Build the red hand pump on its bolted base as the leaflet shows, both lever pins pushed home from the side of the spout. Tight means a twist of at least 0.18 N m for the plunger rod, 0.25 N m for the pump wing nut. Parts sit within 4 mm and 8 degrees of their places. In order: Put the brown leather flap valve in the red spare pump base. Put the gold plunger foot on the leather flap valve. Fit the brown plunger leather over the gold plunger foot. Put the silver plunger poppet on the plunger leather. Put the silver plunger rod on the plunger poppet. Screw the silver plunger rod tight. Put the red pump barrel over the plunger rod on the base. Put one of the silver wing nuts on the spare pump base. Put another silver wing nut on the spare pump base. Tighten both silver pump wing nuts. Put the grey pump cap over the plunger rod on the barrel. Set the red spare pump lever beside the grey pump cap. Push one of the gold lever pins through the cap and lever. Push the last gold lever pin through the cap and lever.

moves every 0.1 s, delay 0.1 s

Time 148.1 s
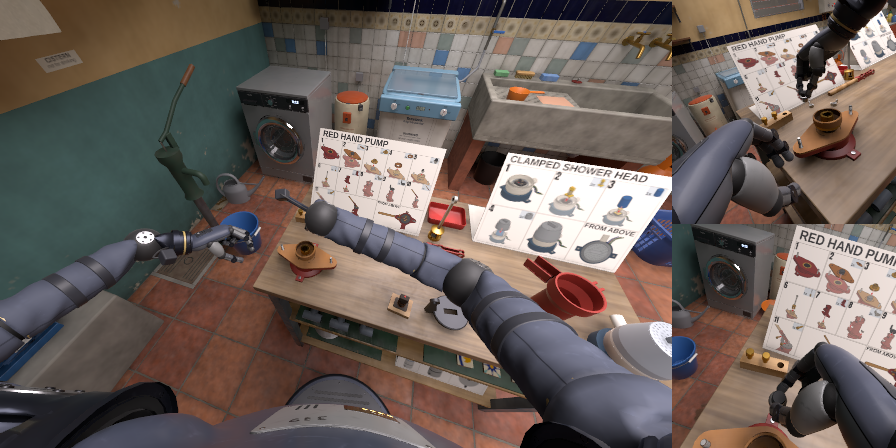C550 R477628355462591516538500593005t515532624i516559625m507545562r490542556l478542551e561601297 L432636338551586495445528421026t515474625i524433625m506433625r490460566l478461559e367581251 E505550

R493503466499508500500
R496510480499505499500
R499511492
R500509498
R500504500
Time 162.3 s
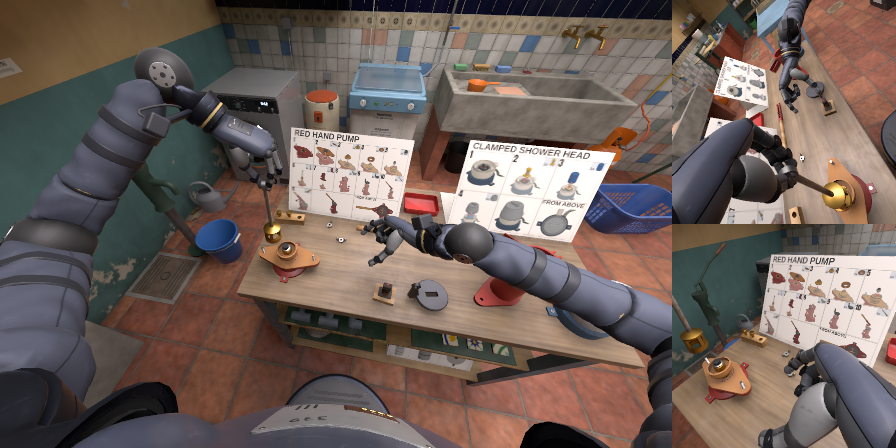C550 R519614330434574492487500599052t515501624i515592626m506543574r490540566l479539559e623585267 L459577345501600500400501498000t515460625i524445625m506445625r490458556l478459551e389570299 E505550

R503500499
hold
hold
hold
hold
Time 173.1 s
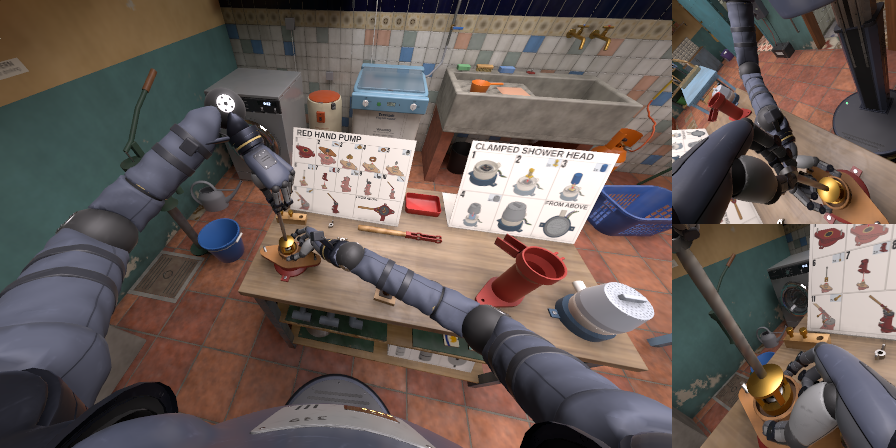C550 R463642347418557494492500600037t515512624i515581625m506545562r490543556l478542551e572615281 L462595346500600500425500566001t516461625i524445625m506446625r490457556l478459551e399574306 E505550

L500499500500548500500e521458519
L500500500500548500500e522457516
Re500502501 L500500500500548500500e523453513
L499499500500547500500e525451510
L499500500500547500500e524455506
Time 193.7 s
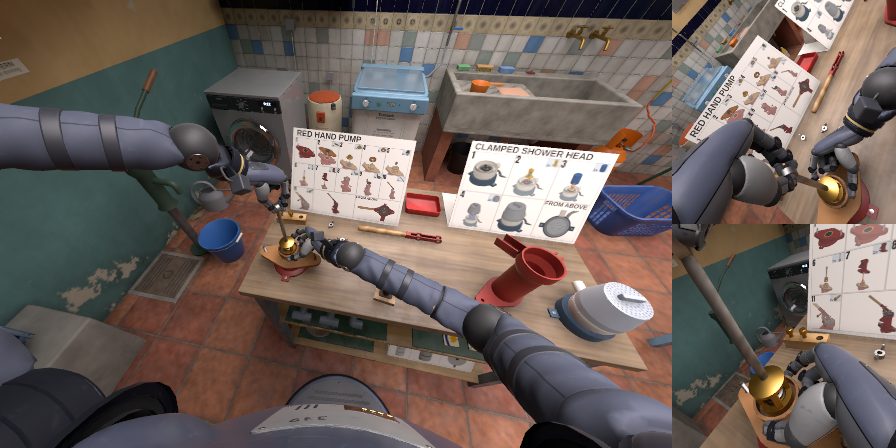C549 R463642347418557494492500600037t515512624i515581625m506545562r490543556l478542551e572614282 L462597347499600500421500439001t515462624i524446626m506446625r490460563l479461557e381524288 E505550

L501500500500534500500t501490497i498507498m500503499r500500497e493540508
L500501500500539500500i498507497r500500497l500500498e501539514
L500501500500544500500t500489496r500500497l500500498
L500501500500549500500t500487496i498508497m500504498l500500498
L501501500500552500500t501486495i498509497m500505497r500499498l500499498
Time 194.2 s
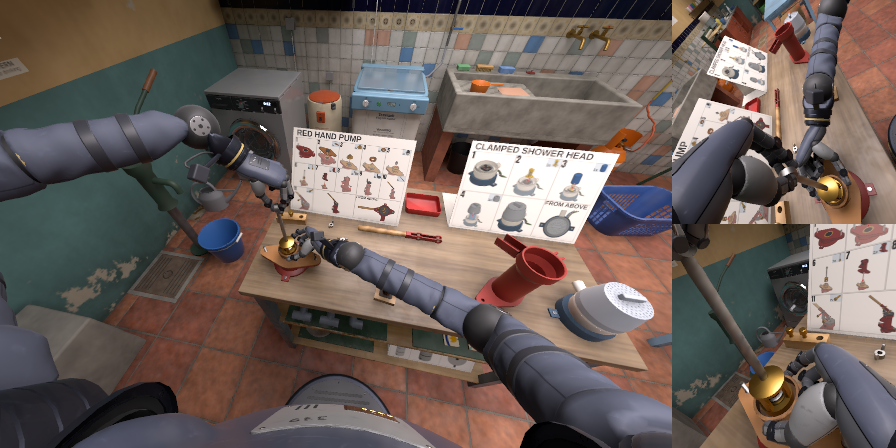C549 R463642347418557494492500600037t515512624i515581625m506545562r490543556l478542551e573614282 L462596346500600500400500498001t515462624i524446626m506446625r490460559l479460553e381539293 E505550

L501501500500554500500t501485495e534506532
L500501500500554500500r500499499l500499499
L500501499500554501500i497509496r499499499l500499499e540502529
L500501499501554501500e542494526
L500501500501554501500
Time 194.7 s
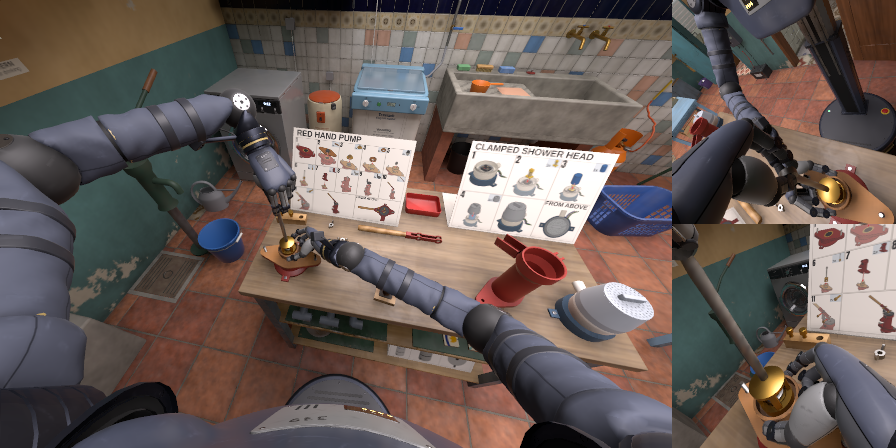C550 R463642347418557494492500600037t515512624i515581625m506545562r490543556l478542551e573614282 L462597345501600500452501588001t515462624i524446626m506446625r490459557l478459551e402543311 E505550

L499501501501554501500r500499499e538493518
L499501501501554502500e535484513
Rt500537490 L499501501501554502500e532474508
L499501501501554502500e527476505
L499501501501548501500e519477501
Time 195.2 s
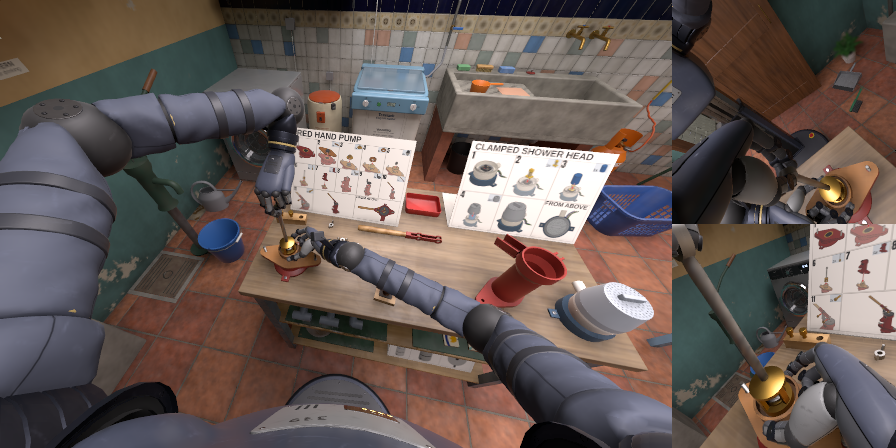C549 R463642347418557494492499600037t514512624i515581625m506545562r490543556l478542551e572614282 L462597345501600499538500593001t515462624i523446626m506446625r490458556l478459551e416537317 E505550

L499501501501528501500
L498501501501510501500
Lt500488496m499504498r500499499
Lt500486495m499505498
Lt500491497i499506498m500503499r500499500
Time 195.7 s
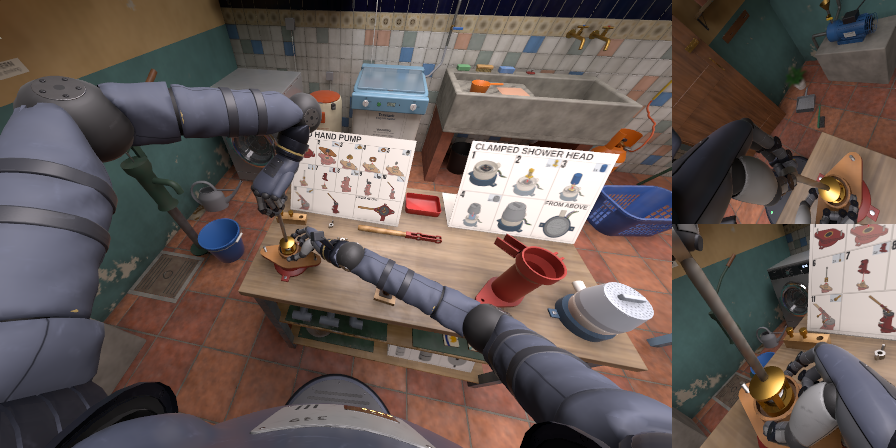C550 R463642347418557494492500600037t514512624i515581625m506545562r490543556l478542551e573614282 L461597345500600500567500574001t515462624i523446626m506446625r490457556l478459551e421531317 E505550

L500500501501499500500t500498500i500501500m501501500r500501500
L500500501501498500500t500501500i500499500m501499500
L500500501500497500500t500502500i500498500m500498500
L500500500500497500500t500503499i500496499m500496499
L500500500500498500500t500505500i500493500m500495500r500500501l500500501
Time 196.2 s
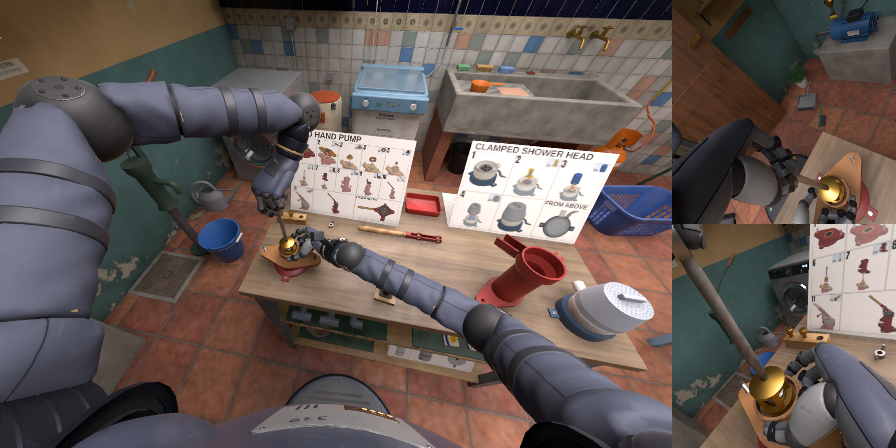C550 R463642347418557494492500600037t514512624i515581625m506545562r490543556l478542551e572614282 L461597346500600500565500576005t515464625i524444626m507444625r490458556l478459551e421531317 E505550

L500499501500492500500t500509500i500491500m500492500r500502503l500501503e500497499
L500495501500475500500t500506500r500501506
L500492500500459500500t500503500i500497500r500501504l501502506
L500493500500450500500l500500504e482502495
L500494501500447500500r500499504l500500503e476499491
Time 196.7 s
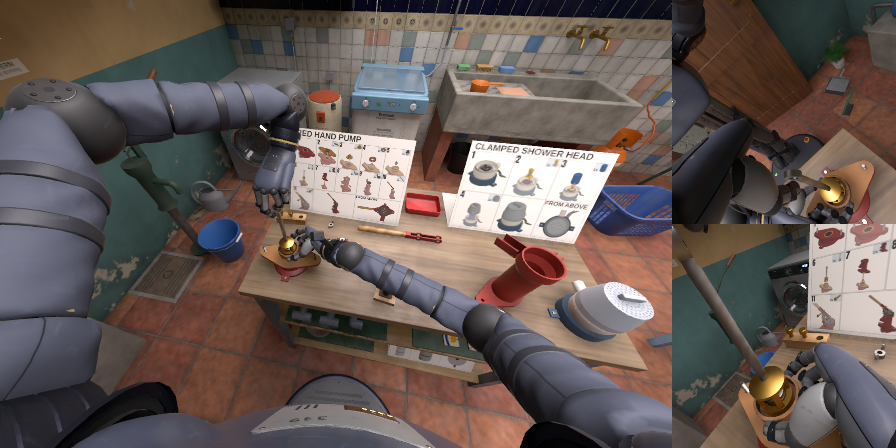C550 R463642347418557493492500600037t514512624i515581625m506545562r490543556l478542551e572614282 L461594345500600500527500596021t515472624i524435626m507436625r490460561l479461556e418531317 E505550

L501494501500446500500l500500502e470498487
L501496500500446499500r500500504l501501502e464498483
L500498501500445499500e458504479
L500498501500445499500
L500500501500445499500
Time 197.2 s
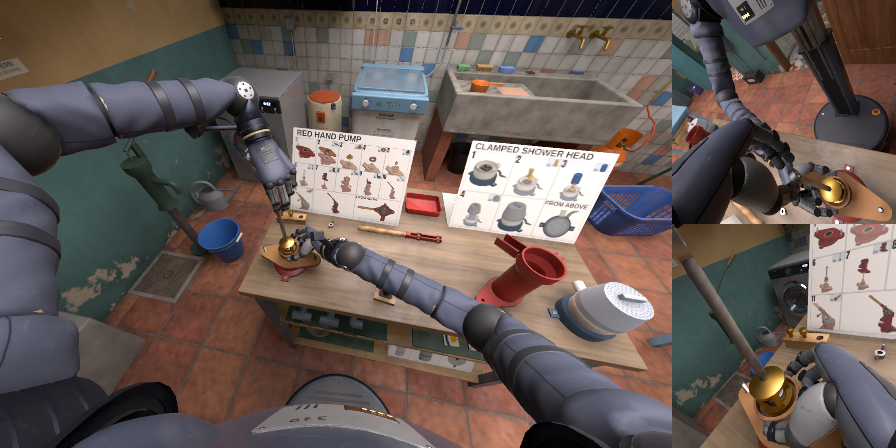C550 R463642347418557493492500600037t514512624i515581625m506545562r490543556l478542551e572614282 L462592346499600500433499574021t515472624i524435626m507436625r490460566l479461559e402531309 E505550

L500501501501446499500e461496468
L500503501501446500500
L500503501501447500500e475485469
L500504501501454499500
L500504500501460499500e493475480
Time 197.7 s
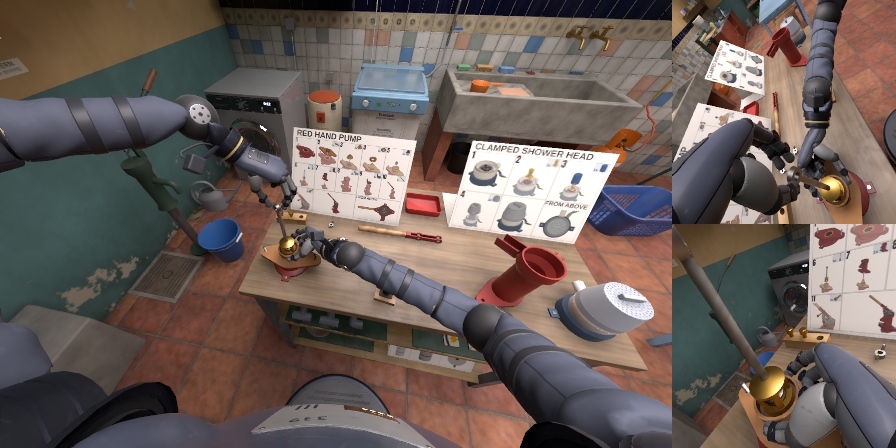C549 R463641347418557493492500600036t514512624i515581625m506545562r490543556l478542551e573614282 L462593347499600500403499477021t515472624i524435626m507436625r490460566l479461559e383526292 E505550

L500504500501464500500t500495500i500506500m500505500
L500504500500469500500
Rt502537491 L500505500500474500500t500495500i500507500m500505500e515469496
L500505501500476500500t500495500i500507500m500505500e512479499
L500505500500477500500t500495500i500507500m500505500e506492501
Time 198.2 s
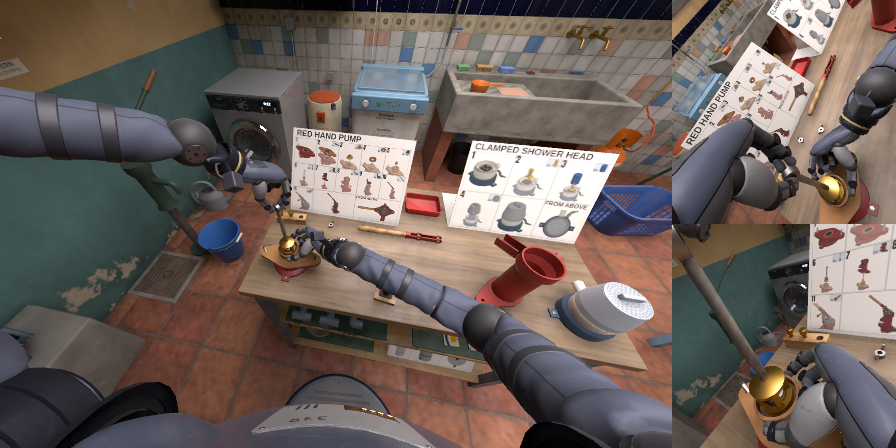C550 R463642347418557493492500600037t514512624i515581625m506545562r490543556l478542551e572614282 L462596347500600500426500433010t515467624i524442626m507441625r490460566l479461559e386514287 E505550

L500503500500484500500t500495500i500507499m500505500e500502502
L500501501500494500500t500495500i500502499m500505500
L499501501500501500500t500497499i499504499m499501500e495508500
Lt501491497i498506498m499503498r500500499l500500499e493510499
L499501501500502500500t502486494i498509497m499505496r500500497l500500497
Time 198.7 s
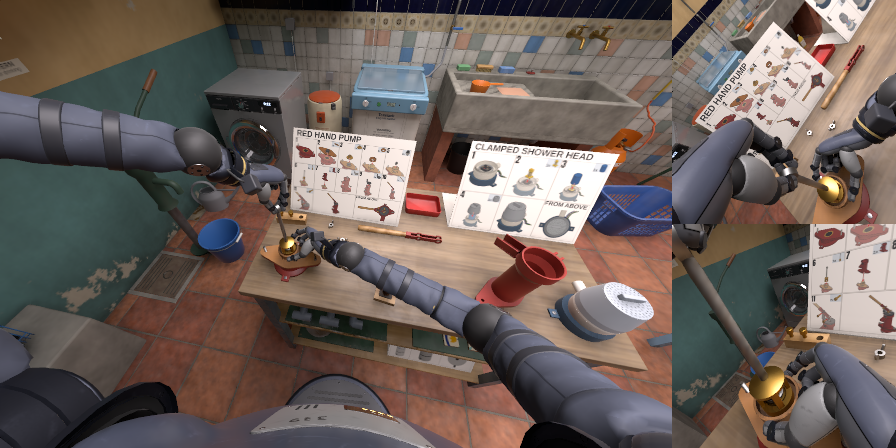C549 R463642347418557494492500600037t514512624i515581625m506545562r490543556l478542551e572614282 L462597347500600500438500421003t515464625i524446626m506445626r490460566l479461559e386513288 E505550

L500501501500503500500t502485494m500506496l501500497e494509500
L500500500500512500500t502485495i498510497m500507497r500500497e489519500
L500500500500522500500r500500497l501499497e485531501
L500500500500528500500i497510496m499506498e486537503
L500500500500532500500t501485495r500500497e490540506
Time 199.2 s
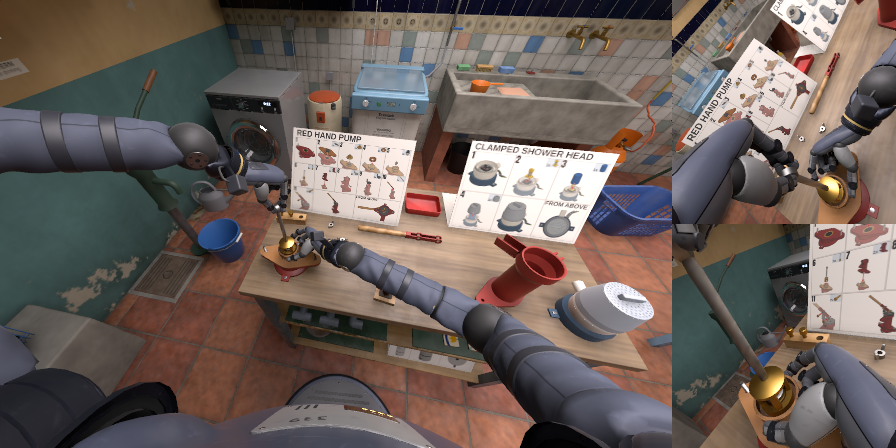C549 R463642347418557494492500600037t514512624i515581625m506545562r490543556l478542551e573614282 L462597347500600500419500442001t515463624i525447626m507446625r491460561l479460555e380526288 E505550

L501501500500537500500r499500497l500500498e496541511
L500501500500541500500e503541516
L500501500500546500500
L500501500500551500500r500499498l500499499
L501501500500554500500
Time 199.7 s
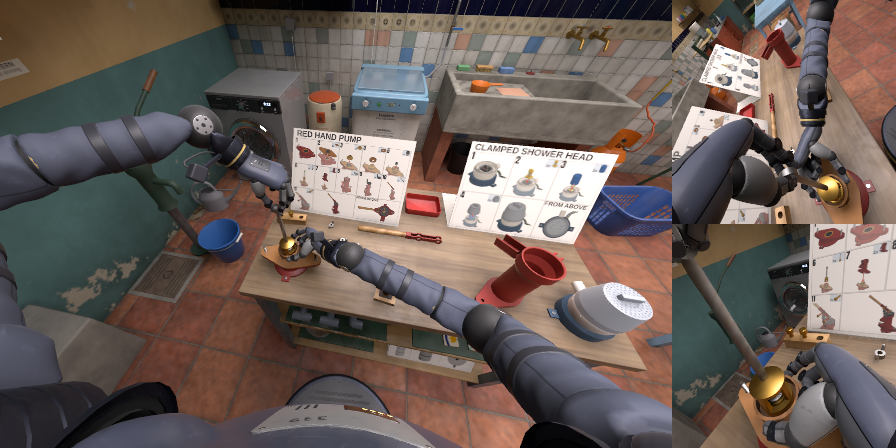C549 R463642347418557494492500600037t515512624i515581625m506545562r490543556l478542551e573615282 L462597346500600500401500516001t515463624i525447626m506446625r490460558l479460552e384544298 E505550

L501501500500555500500
L500501500500555500500r500499499l500499499e539502530
L500501499500554501500e542494528
L500501500501554501500e541493524
L499501500501554501500r500498499e539492520
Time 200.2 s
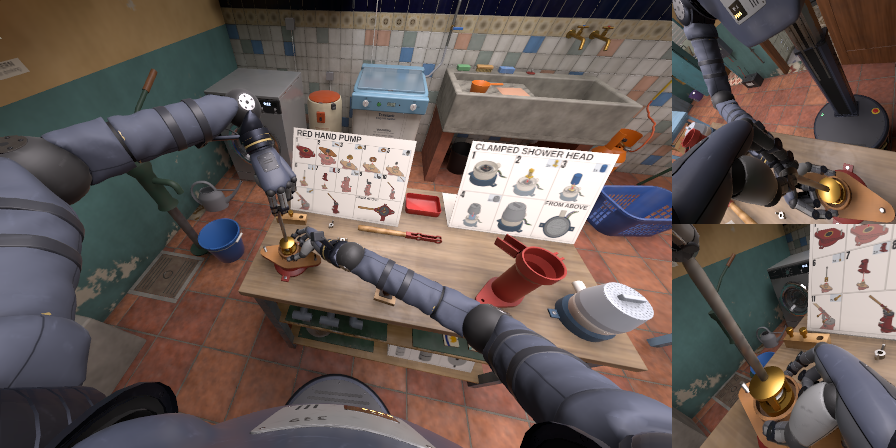C550 R463642347418557494492500600037t515512624i515581625m506545562r490543556l478542551e572614282 L462597345501600500461501592001t515463624i525447626m506447625r490458556l478458551e403544313 E505550

L499501501501554502500e537483515
L499501501501555502500e535476511
L499501501501555501500e530470506
L499501501501553501500e522475502
L498501502501538502500
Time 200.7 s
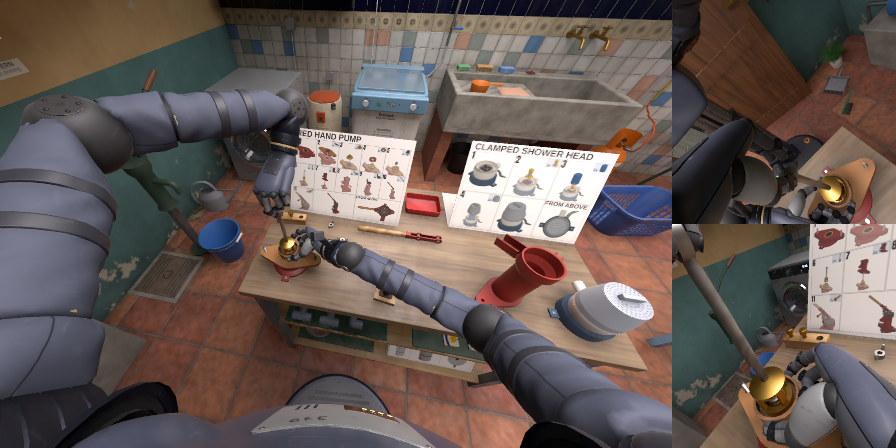C550 R463642347418557494492500600037t514512624i515581625m506545562r490543556l478542551e572615282 L462597345502600499547500588001t515463624i525447626m506447625r490457556l478458551e417536317 E505550

L498501502501518502500
hold
L500501501
Lt501486496i497509497m500504498
L500501501501499500500t500494498i499504499m500502499
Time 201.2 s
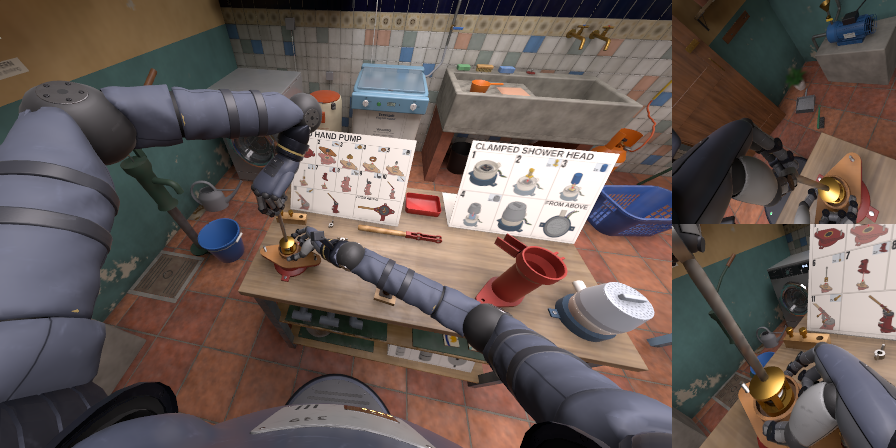C549 R464642347418557494492500600037t514512624i515581625m506545562r490543556l478542551e573614282 L461597346500600499568501574001t515463624i525447626m506447625r490457556l478458551e421532318 E505550

L499500501501498500500t500501500i500499500m500499500
L499500500500498500500t500502500i500499500m500499500
L500500500500498500500t500503500i500497500m500497500
L500500501500497500500t500504500i500495500m500496500
L500500501500497499500t500509500i500486501m500491500r500501502l500501501
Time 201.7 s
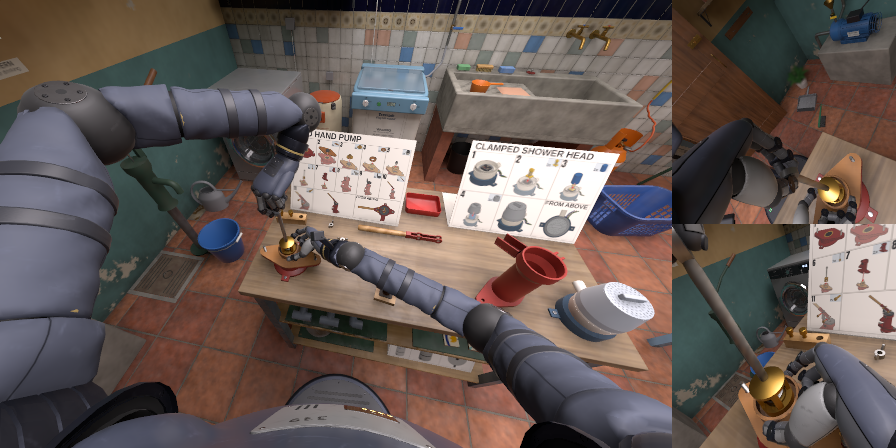C550 R463642347418557494492500600037t515512624i515581625m506545562r490543556l478542551e572614282 L461597346500600500565500576008t515466625i525444626m506443625r490457556l478458551e420532318 E505550

L499497501498486497500i499489499m500490500r500502506l501502505
L499492500496471493500t500505500r500502504l500501504e485503496
L498490500495460490500r500503504l500501503e477502493
L497491500497455488500r500502504l500500502e466504488
L498493500499453488500e457507482
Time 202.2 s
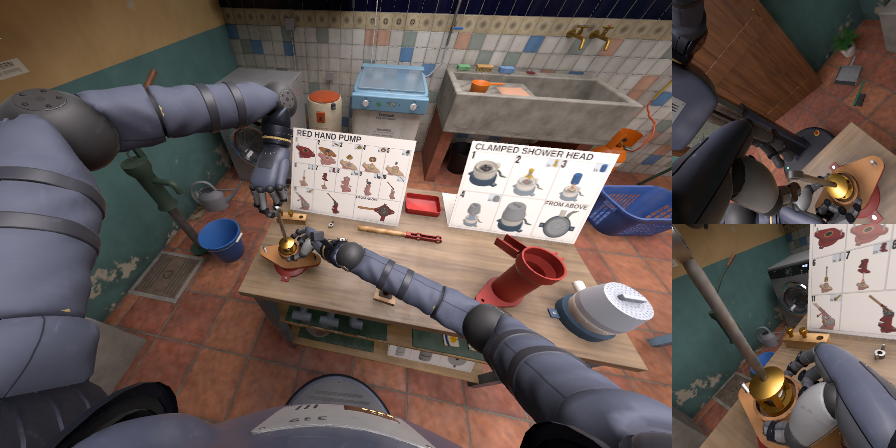C550 R463642347418557494492500600037t515512624i515581625m506545562r490543556l478542551e572614282 L461593345514599499516499599025t515473625i524433625m506433625r490461562l478460556e410534314 E505550

L498494499500452488500e451506475
L499495498502452488500r500500502l500500502e448504468
L499497498505452488500e447503461
L500498497507452489500r500499501
L501500497508452490500r500499501l501501502
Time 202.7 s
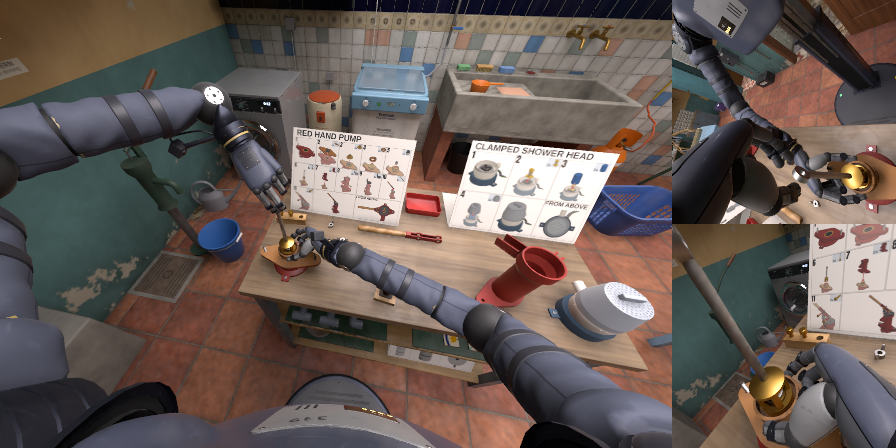C550 R463642347418557494492500600037t515512624i515581625m506545562r490543556l478542551e573614282 L461591346525595520440499580025t515474625i524433625m506433625r490461565l478460558e390536302 E505550

L502501497509455493500i500501500e464500457
L502502498510459495500
L503502498510464496500e486486474
L504502498508471497500
L504502498507477499500e499487493
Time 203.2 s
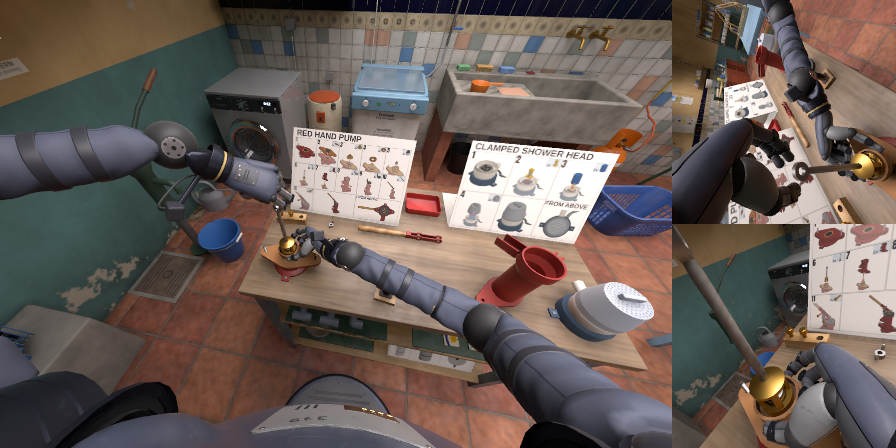C549 R463642347418557494492500600037t515512624i515581625m506545562r490543556l478542551e573614282 L462592346505586550401499512025t515474625i524434625m506433625r490460566l479461560e374532281 E505550

L503503498506480500500e499499498
L503503499505480499500e500510503
L503504500506476500500e501520510
L503505501507472502500e508522520
L503505502508469502500
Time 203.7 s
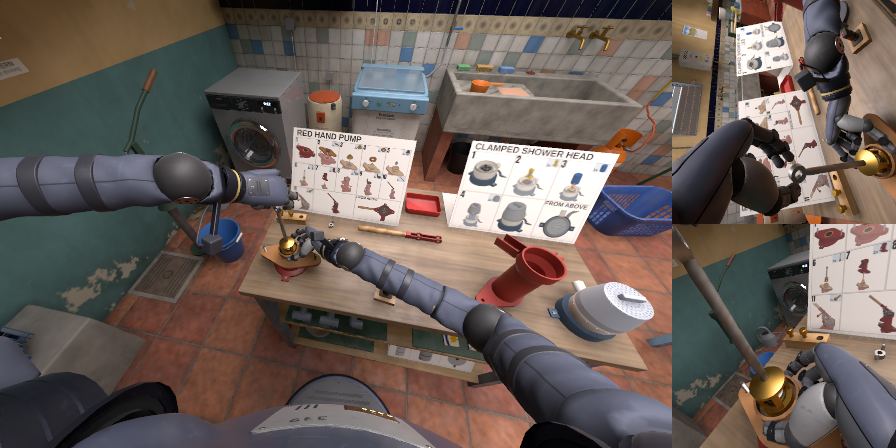C549 R464642347418557494492500600037t515512624i515581625m506545562r490543556l478542551e573614282 L462594345484581556403499475025t515474625i524434625m506433625r490460566l479461560e374536283 E505550

L504507503508465504500
L505509504509460506500
L505509503508465505500
L504505501505481503500
Lt500494500i500505500m500505500
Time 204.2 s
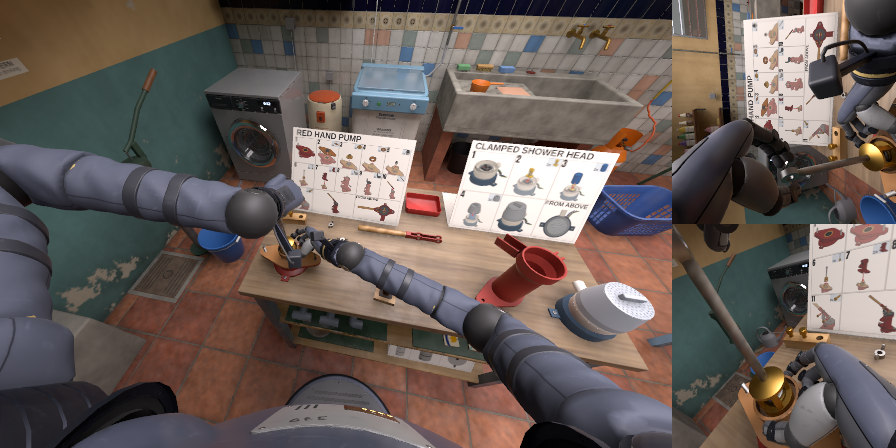C550 R463642346418557493492500600037t515511624i515581625m506545562r490543556l478542551e572614281 L462597346447571545436501423025t515474625i524434625m506433625r490460566l479461560e394541306 E505550

hold
Lt500494500i500505500m500505500
Lt500494500i500505500m500505500
Lt500495500i500505500m500505500
Lt500494500i500505500m500505500
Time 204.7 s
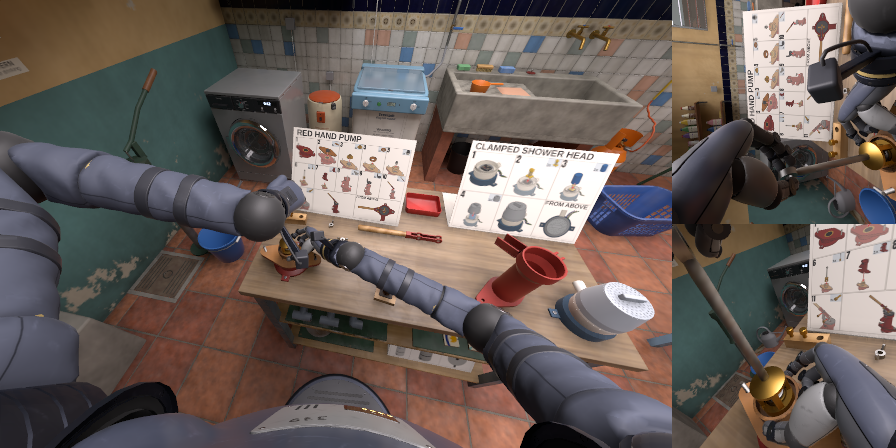C550 R463642347418557494492500600037t515512624i515581625m506545562r490543556l478542551e572614282 L463597346446571545436500423010t515466625i524441626m506440625r490460566l479461560e395541307 E505550

Li500506500m500505500
Lt500500499i500505500m500505500
L500500500500505500500t500498499m500501500
L499501499500517500500t501483494i498506497m499506496r500500499l500500499
L496501498500527500500t503469487i497511494m499511493r500500497l500500497e462499467
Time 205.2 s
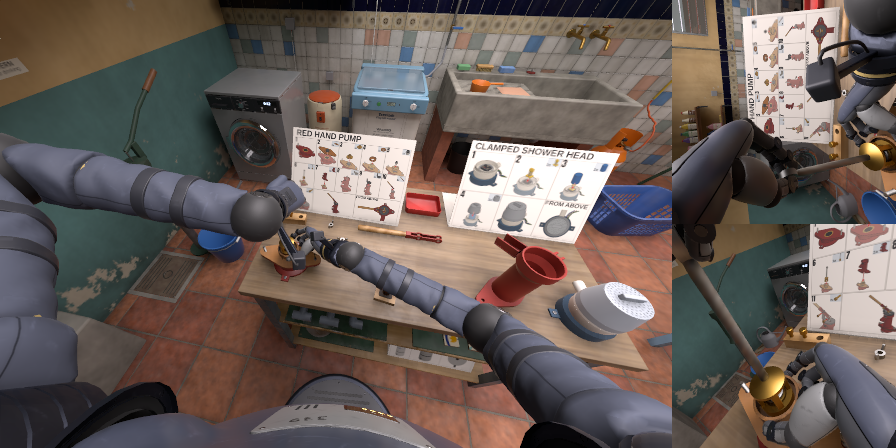C550 R463642347418557493492500600037t515512624i515581625m506545562r490543556l478542551e572614282 L463597346451571551428500430002t515463625i524446626m506446625r490460566l479461560e390541303 E505550

L495500497500531500500t506460479i495517491m499516490e459499460
L496501497500531500500t505464481i495519491r500500497l501500497e463501459
L497502498499531500500i495521490m499516491r500500497l501499497
L497502498499531500500
L496501499499531499500t507468483m500518490r500500497l500500498
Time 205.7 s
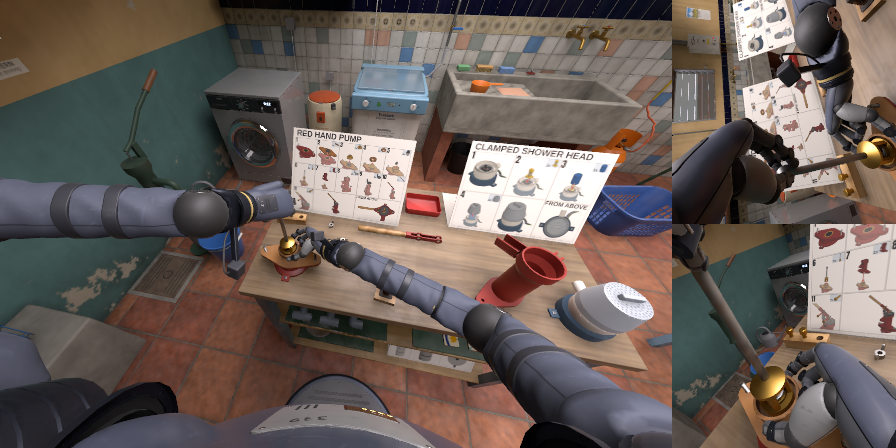C550 R463642347418557494492500600037t515512624i515581625m506545562r490543556l478542551e573614282 L462598345481571568403499474000t511456622i525447625m506445625r491460562l479461555e376541287 E505550

Rt499537491 L497498500500527499500m498519488r499500497l500500498
L498498501500519499500
L500498501500512499500t511474486i497516492m499518489r500499497l500499498e502480497
L501498500500509499500i497517492r500499498
L500498499500508500500t511480491i497513494m499515491e506479501
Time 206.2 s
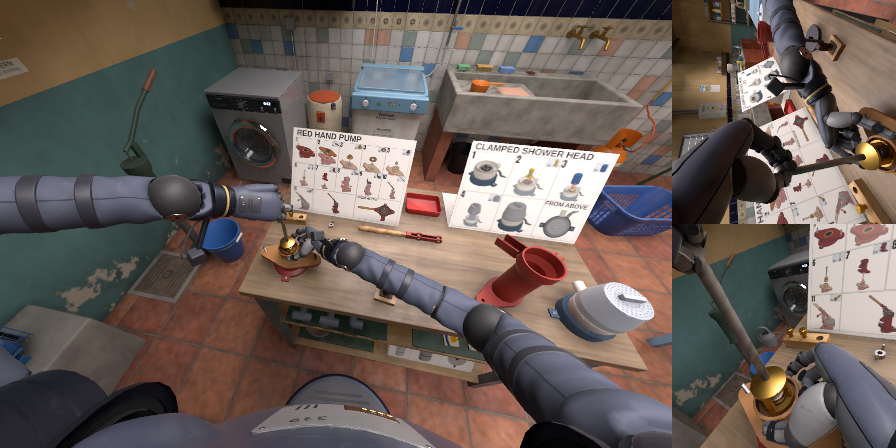C550 R463642347418557494492500600037t515512624i515581625m506545562r490543556l478542551e573614282 L462599345508571570401500511000t510456622i523447625m506445625r490460558l479460552e371535277 E505550

L499498500500508500500r500499499l500499499e505483501
L499497501501508500500t514476489i500515493m500516491
L499497501501509500500t514473487i497517492m500517490r500499499l500499499e494515496
L499498499500513500500t514470483i496518491m500519488r499498499
L498499499500518500500i494515492
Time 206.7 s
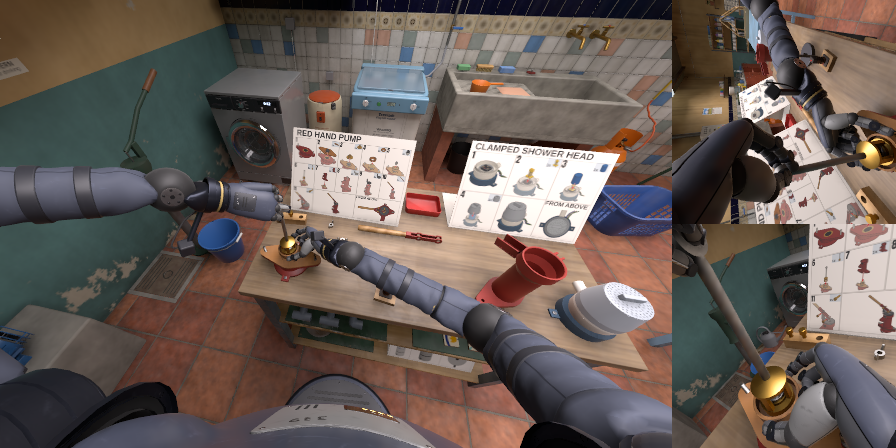C550 R463642347418557494492500600037t515512624i514581625m506545562r490543556l478542551e572614282 L462598345520571568404499529000t513454622i523458620m507444626r490458556l478458551e370536277 E505550

L497500499500519500500t511472485i497504498m497523486
L499499500500513499500i498505497
L501499500t507470483i498506497m498522487
Lt507473485i498505498m498520488
L501500499500501500500t505480490i498501500m498517491r500499499
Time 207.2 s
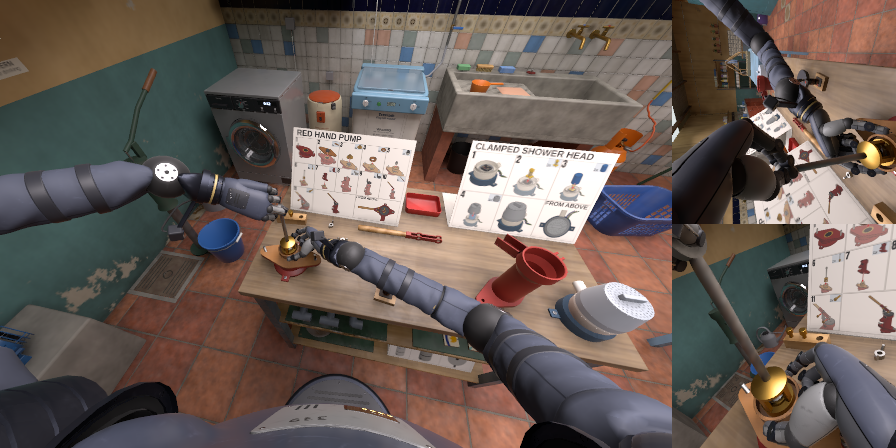C550 R463641347418557494492500600037t514512624i515581625m506545562r490543556l478542551e573614282 L461598345533571563411500546000t512453622i523457621m507443626r490457556l478458551e369543277 E505550

L500499500t505488495i500498501m499513493l500499499
hold
L500499500500499500500t504490496i500499500m499510495
L501499500500497500500t501497499i499500500m499504498l500501501
L502498500500494500500t500501500m499500500
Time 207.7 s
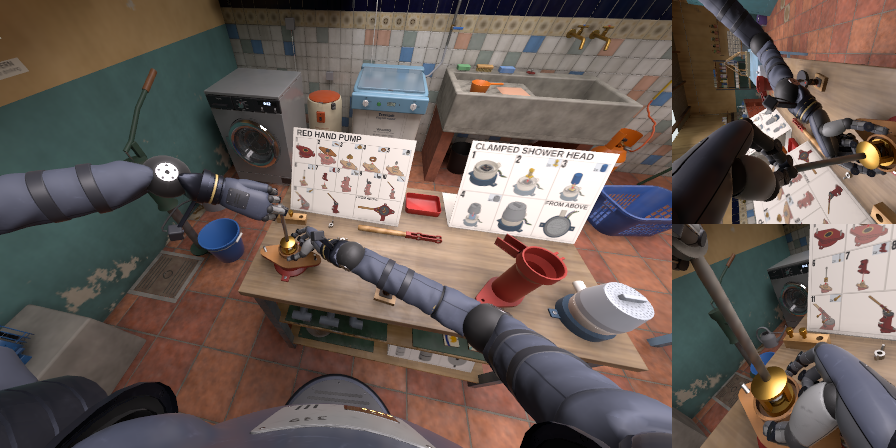C550 R464641347418557494492500600037t514512624i515581625m506545562r490543556l478542551e573614282 L461598345532571563411500546000t511453622i522456621m506443626r490456555l478457550e369542277 E505550

L502497500500491500500t501502500i500498500m500499500
L502498500500489500500t501504500i501496500m500498499e499497497
L501499500500488500500t502505500i501494501m500497499e498499497
L501499499500486500500t503515502i502485503m500491498r500501502l501502502e498497497
L502500499500486499500t504517503m500490498r500501505l501501503
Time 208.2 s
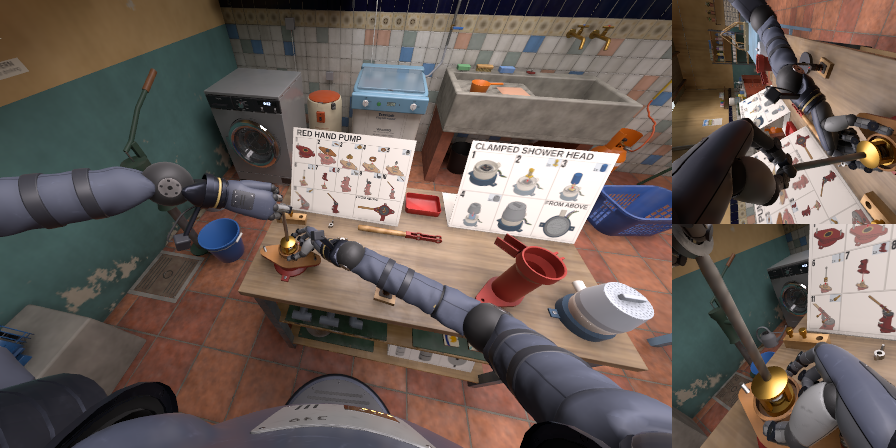C550 R464642347418557493492500600037t514512624i515581625m506545562r490543556l478542551e573614282 L462598345518571568403499526000t510458622i522453621m506434627r490457555l478459551e369541276 E505550

L503500499500486499500t504515502i502480504m500492497r500503508l501502506e502501502
L503500500500486500500t503507501i502481504r500501504l501501504
L501499501500486500500i502481503m499502497r500500502
L500499501500491499500i501483503m499507498r500500502l500500502
L500499501500496499500t500494500i501494503m499501498r500501504l500500503
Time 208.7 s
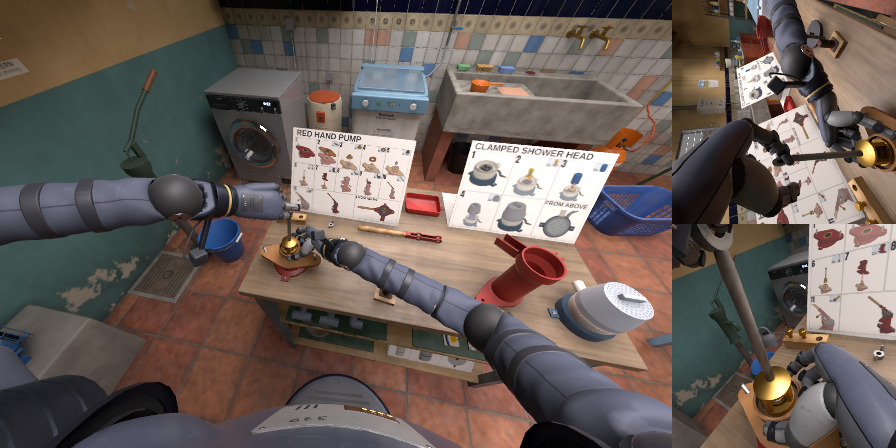C550 R464641347418557494492500600037t514512624i515581625m506545562r490543556l478542551e573614282 L462598345503571570400499505029t515473624i523438623m507419626r490458562l479461556e369542277 E505550

Lt500494500i501497502m500501499
Li501500501
Lt500496500i501502501m500501500
Lt500497500i500502501
Lt500497500i500502501
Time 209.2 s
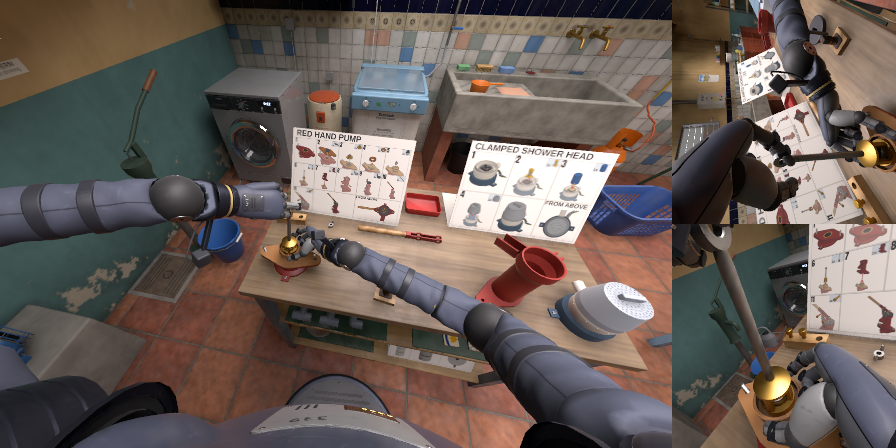C550 R464641347418557493492500600037t514512624i514581625m506545562r490543556l478542551e573614282 L462598345502571570400499503022t515466624i524441625m507418625r490460566l478461559e370542278 E505550

Lt500497500i500504500
Lt500497500i500504500
Lt500497500i500504500
Lt500497500i500504501
Lt500497500
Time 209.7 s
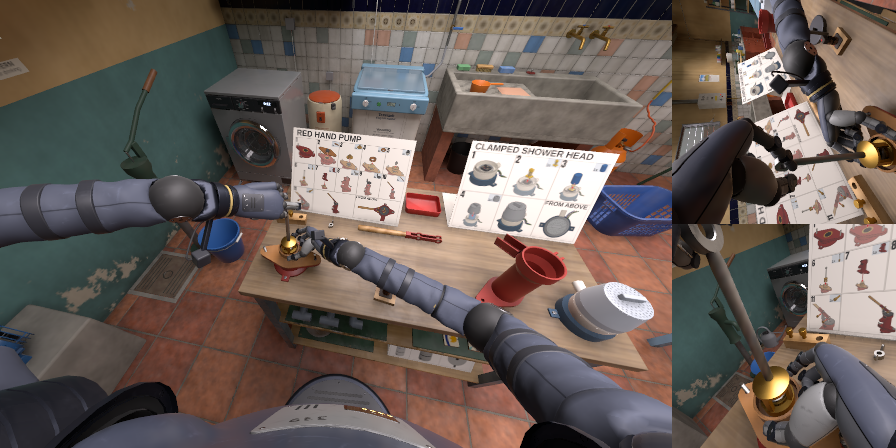C549 R464641347418557493492500600037t514512624i514581625m506545562r490543556l478542551e573614282 L462598345502571570400500503013t515462624i524448625m507419626r490460566l478461559e370542278 E505550

Lt500497500
Lt500496500
Lt500496498i500502499m500504499
Lt502484494i498507497m499510498r500500498l501500499
Lt502481492i497509496m499511498r500500497l501499497
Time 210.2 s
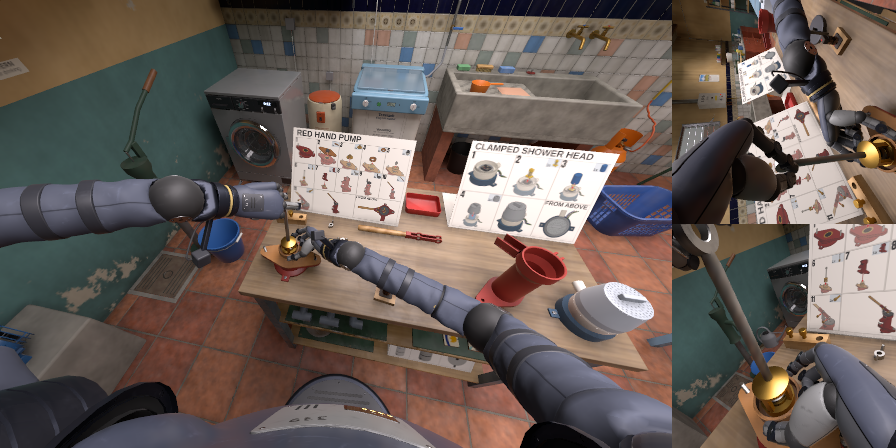C549 R464641347418557493492500600037t514512624i515581625m506545562r490543556l478542551e573614282 L462598345502571570400500503008t515459624i524451625m507421625r490460566l478461559e370542278 E505550

Lt501491497i499504498m500504500
Lt501502502i500499500m500500501r500500502l500500502
Lt503504502i500501500l500501502
Lt503501500r500499500l500500501
Lm500501500r500500497l500500498
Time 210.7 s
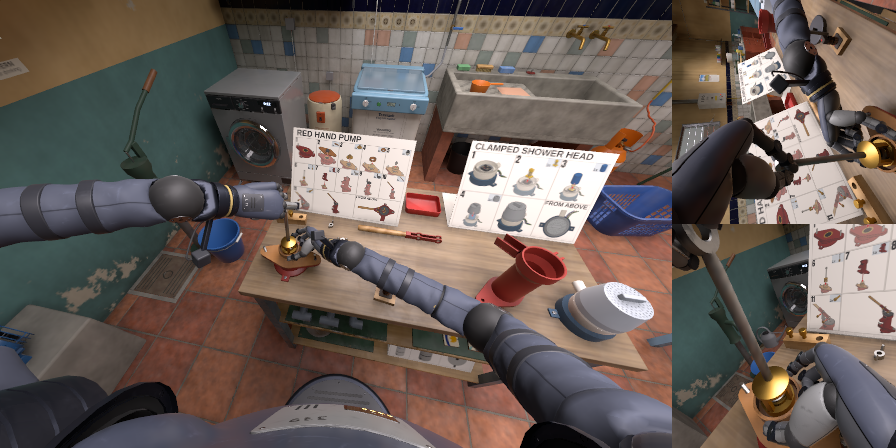C549 R464641347418557493492500600037t514512624i515581625m506545562r490543556l478542551e573614282 L462598345502571570400500503002t513456624i524450626m506427625r490459565l479461559e370542277 E505550

Lr500500497
Lt502501501i500499500m500502500r500501502l500500502
Lm500504500
hold
Lm500504500
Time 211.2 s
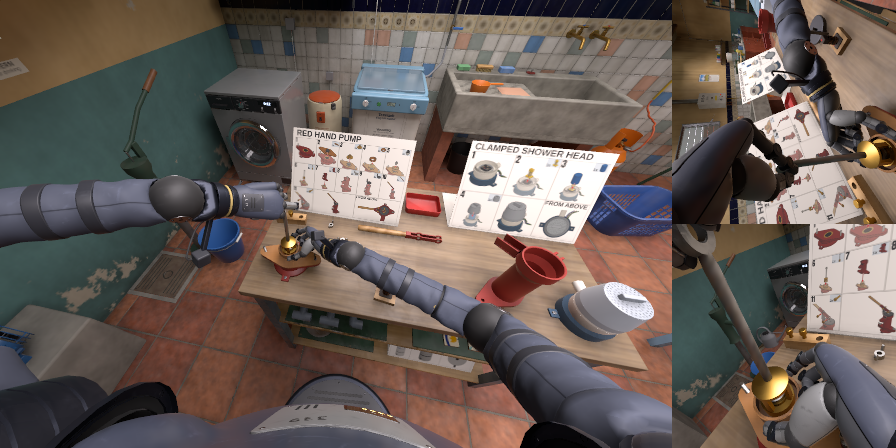C550 R464641347418557494492500600037t514512624i515581625m506545562r490543556l478542551e573614282 L462598345502571570400500503001t513458624i523452625m506430625r490460566l478461560e370542277 E505550

L500500500500501500500t502500500i501498501m500499500
L499500500500506500500t502497499i501501500m500501500r500500499l501500499
L498501500500511500500r500500497l501500497
L497502501500513500500t502497499i500499500
L498501502500514500500t502497499r500500497
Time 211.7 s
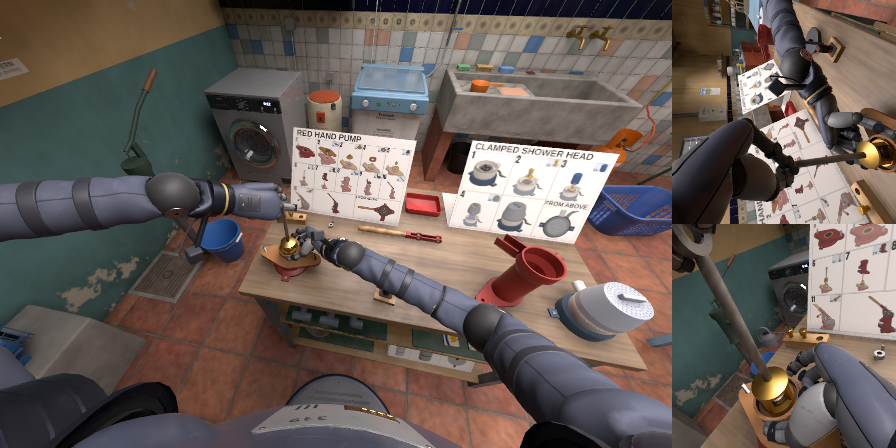C549 R464641347418557494492500600037t514512624i515581625m506545562r490543556l478542551e573614282 L462598345511571570401500516000t513457624i524452625m506431625r490460563l479461558e369540276 E505550

L498501502500515500500m500501500r500499498l500500498
L499501501500515500500
L499501500500514500500r500499499l500499498
L499500500500510499500r500499499
L500500501t501502501i501498500m500504500r500501505l500501504
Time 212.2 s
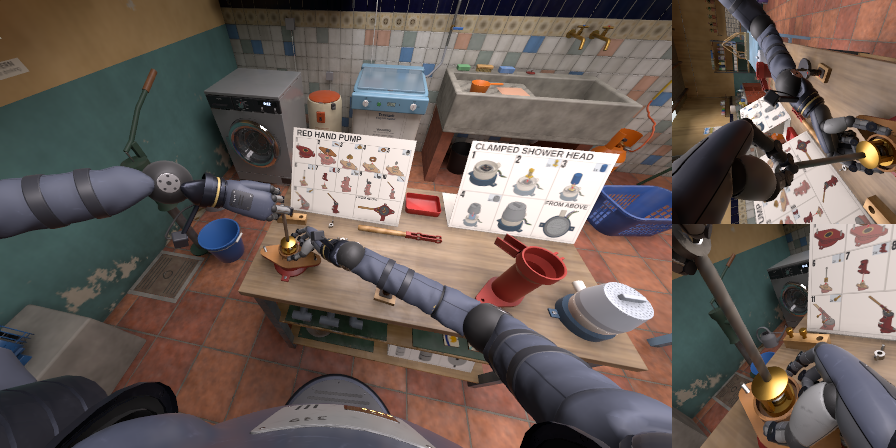C549 R464641347418557494492500600037t514512624i515581625m506545562r490543556l478542551e573614282 L462598345527571565408500538000t513456623i524451625m506432625r490459561l479460555e369543276 E505550

hold
Lm500502500
Lt502499499i500501500r500499500l501500500
Lt503491496i499504499m500504498r500499498l501499498
Lt504486494i497506498m500507497r500500498l501500498
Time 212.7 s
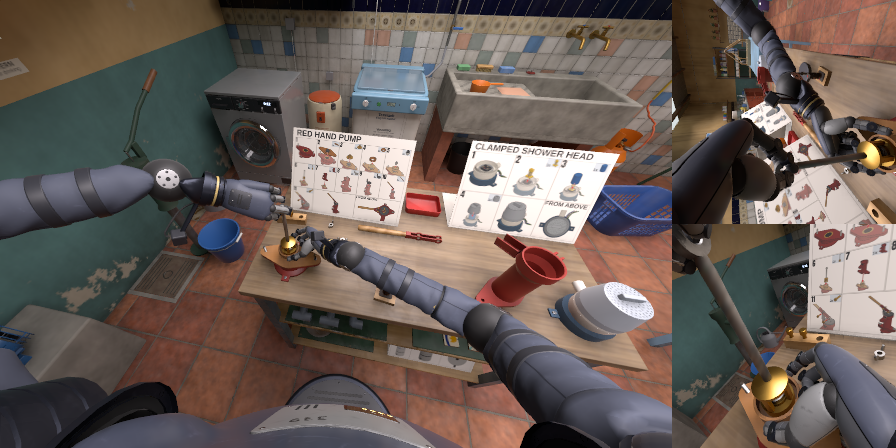C549 R463641347418557494492500600037t514512624i515581625m506545562r490543556l478542551e573614282 L462598345528571565408500540000t513457623i524451625m506434625r490460566l479461559e369544276 E505550

L500500501500499500500t503496498i499499500m500503498l500500499
L499500502500498500500t502515502i501486502m500496500r500500501l500500501
L499499503500497500500t502525502i502478501m500492500r500500502l500500502
L498500504500495500500t501524502m500493501
L498500505500495500500i501482501
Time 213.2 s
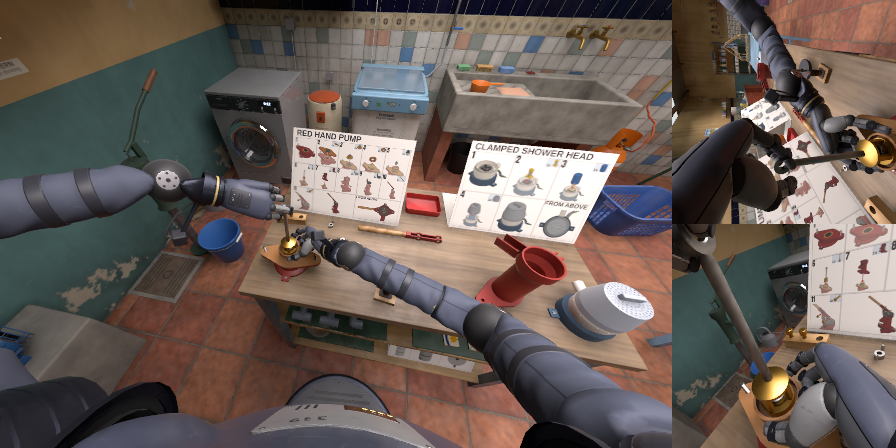C549 R464641347418557494492500600037t514512624i515581625m506545562r490543556l478542551e573614282 L461598346526571566407500537021t515470624i524442624m506426626r490460566l479461559e369543276 E505550

L498500505500495500500t500505500i500482500m501502499
L499501505500495500500t501501500i499482500m501505498
L500501505500495500500i499482501m501508498
L501500504501496500500i498484501m500511497
L501500503501496500500i499484502m500514497e499500500
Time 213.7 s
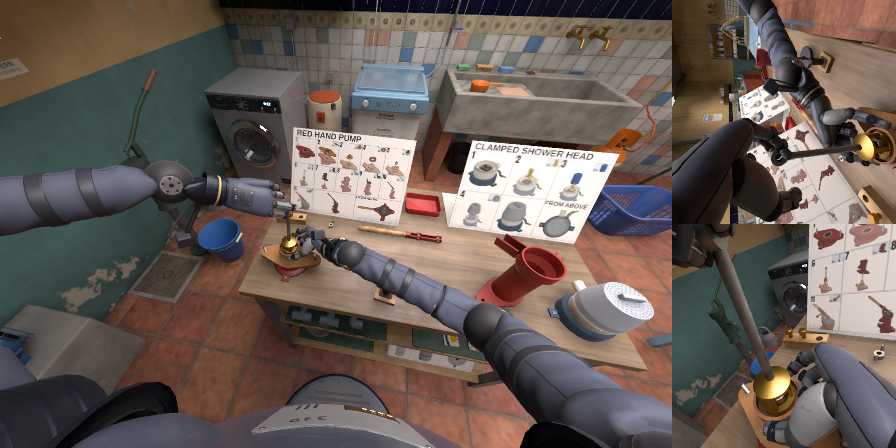C549 R464641347418557493492500600037t514512624i514581625m506545562r490543556l478542551e573614282 L460598348519571568404500528039t515479624i524431623m506418627r490460566l479461559e369542277 E505550

L501500502500496499500i499484502m501516496e501503501
L501500501500497499500i499483502m501518495e501502501
L502499500m501520495
L503499500i499482502m501522494
L503498500i499481502m501524493
